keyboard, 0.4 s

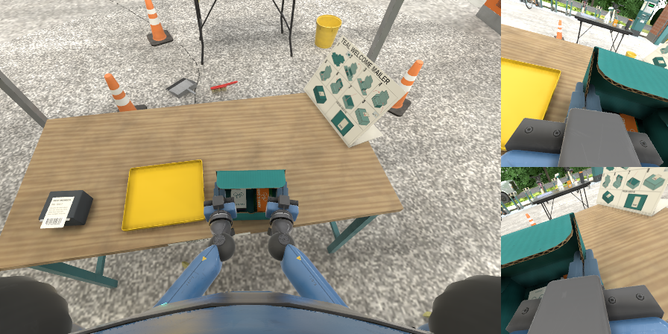R 108 736 395, 10 24 97, 99 7 -12, 6. L -105 736 393, -12 23 96, 99 -6 14, 6. Base. Head 0 57. Camera 1681, 0 84 54, 100 0 0

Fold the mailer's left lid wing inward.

R> f13 s10 i8 q2 l1 z20 L> a1 f13 s9 i7 e2 j1 x6
